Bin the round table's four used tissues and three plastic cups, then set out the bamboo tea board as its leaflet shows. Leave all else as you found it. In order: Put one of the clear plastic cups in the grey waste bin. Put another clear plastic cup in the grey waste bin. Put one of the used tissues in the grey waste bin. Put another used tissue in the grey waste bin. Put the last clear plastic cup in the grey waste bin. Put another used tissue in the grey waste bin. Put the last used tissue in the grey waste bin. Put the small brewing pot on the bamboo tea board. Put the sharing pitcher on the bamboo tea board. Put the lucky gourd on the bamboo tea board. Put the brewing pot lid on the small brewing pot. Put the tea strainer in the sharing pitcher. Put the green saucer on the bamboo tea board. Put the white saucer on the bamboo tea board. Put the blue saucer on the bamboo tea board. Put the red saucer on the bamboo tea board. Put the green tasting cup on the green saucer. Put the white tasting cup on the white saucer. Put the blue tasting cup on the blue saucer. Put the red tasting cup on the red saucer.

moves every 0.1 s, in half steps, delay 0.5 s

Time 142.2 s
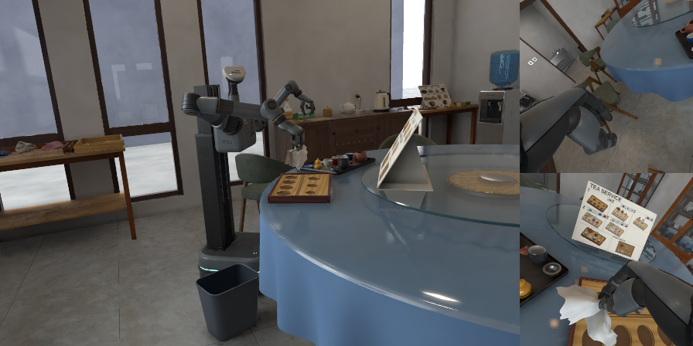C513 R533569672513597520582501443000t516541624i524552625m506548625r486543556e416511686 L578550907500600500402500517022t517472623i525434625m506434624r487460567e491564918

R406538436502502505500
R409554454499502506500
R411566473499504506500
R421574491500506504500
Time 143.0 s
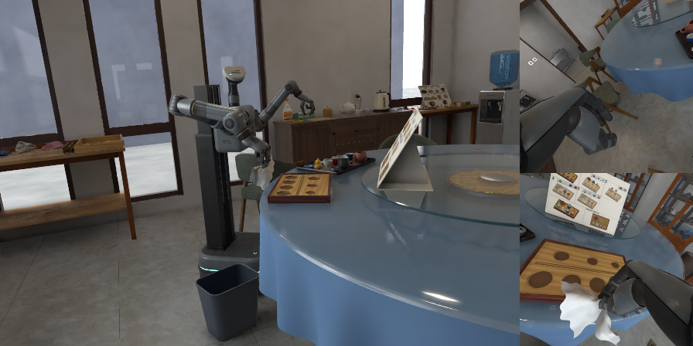C513 R492582640510596525581507441000t516541624i524552625m506548625r486543556e401513699 L578550907500600500402500517022t517472623i525434625m506434624r487460567e491564918

R439608547496508505500
R443610553496508505500
R448610558496506505500
R451610559497506503500
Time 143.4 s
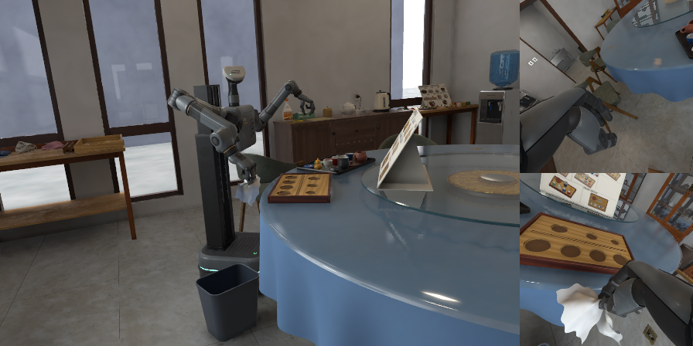C513 R477601643507597523578509438000t516541624i524552625m506548625r486543556e404504702 L579550907500600500401500517022t517472623i525434625m506434624r487460567e491564918

R455612556497508503500
R454614554495508502500
R455616550495506502500
R461618548496506500500
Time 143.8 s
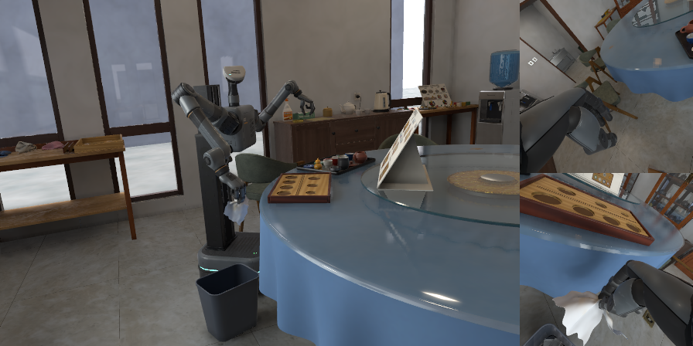C513 R464625655505598520574509433000t516541624i524552625m506548625r486543556e412501696 L578550907500600500402500517022t517472623i525434625m506434624r487460567e491564918

R465620543498508499500
R467622540498506499500e556632455
R470626537496506498500
R480624530497506497500
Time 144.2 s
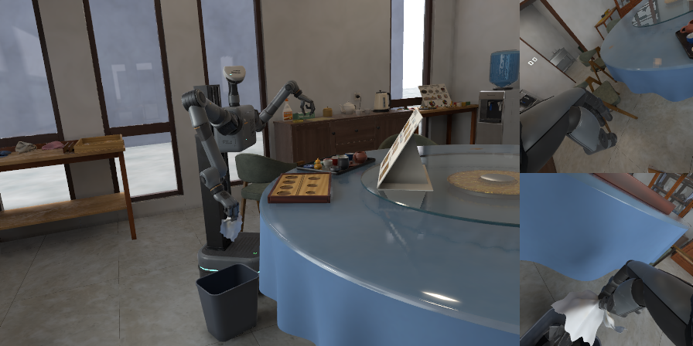C513 R455647666505598517571509430000t516541624i524552625m506548625r486543556e422508684 L578550907500600500402500517022t517472623i525434625m506434624r487460567e491564918

R481622527497506497500
R486616522498504495500
R490604517500504496500
R495590511500502496500
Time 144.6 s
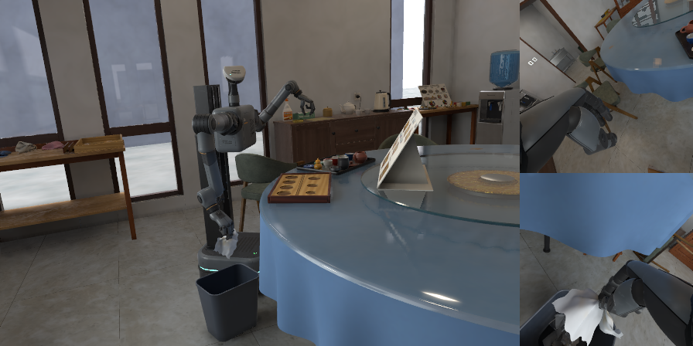C513 R447674675507599516567507426000t516541624i524552625m506548625r486543556e433535671 L578550906500600500402500517022t517472623i525434625m506434624r487460567e491564918

R498576505499502497500e504578539
R498560504499502497500e503564537
R499546502499502497500e501546531
R500530500
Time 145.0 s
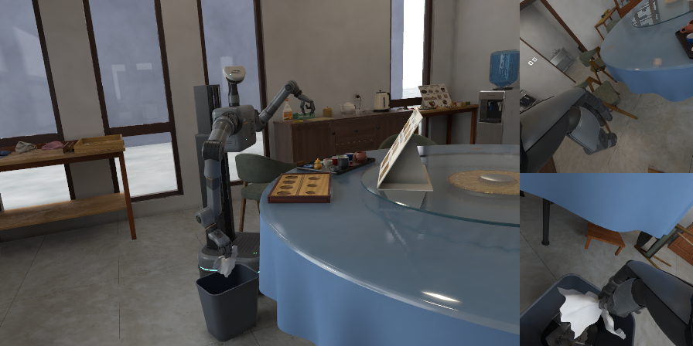C513 R443703681511598515565504424000t516541624i524552625m506548625r486543556e439571675 L578550906500600500402500517022t517472623i525434625m506434624r487460567e491564918

R500514500
hold
R500500500500500500500
hold
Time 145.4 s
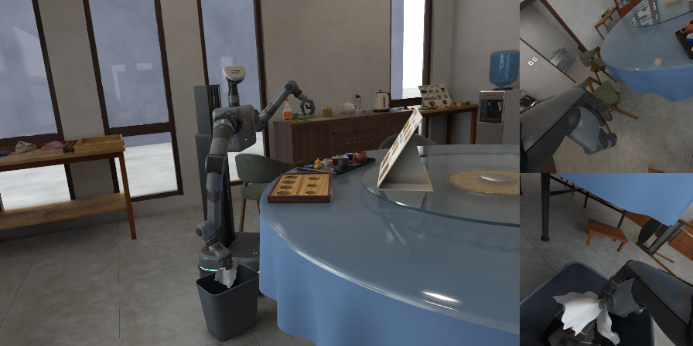C513 R443717682514598515564502423000t516541624i524552625m506548625r486543556e440586683 L578550907500600500402500517022t517472623i525434625m506434624r487460567e491564918

hold
hold
hold
hold
